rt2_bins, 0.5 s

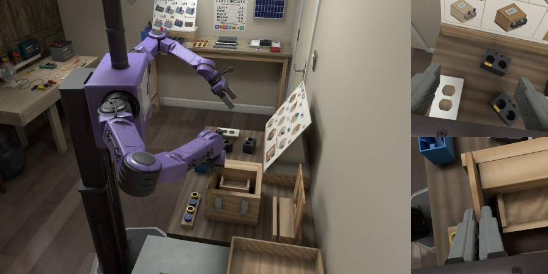R 386 -153 165, 11 49 -87, 97 -23 0, 8. L 507 278 237, 63 -13 -77, -21 -98 0, 94. Base. Camera 300 -1140 934, 5 84 -54, 100 -5 1

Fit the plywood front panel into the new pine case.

0 128 128 116 128 128 128 255 128 128 128 128 128 128 0 128 128 128
